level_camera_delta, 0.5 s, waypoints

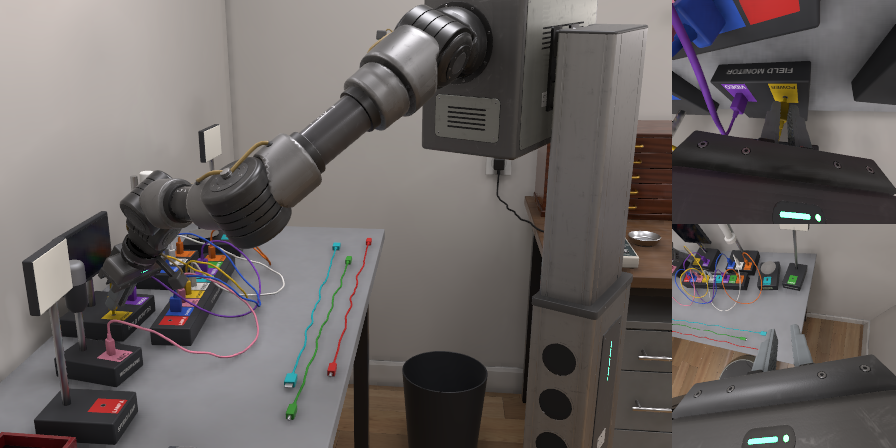R 80 281 1893, -69 71 -17, -24 0 97, 20. L -415 556 1283, -49 82 30, -52 0 -85, 12. Base. Camera 625, 0 31 95, 100 2 0

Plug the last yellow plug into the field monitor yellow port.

R500500500 L501514499500500500488 B500500500
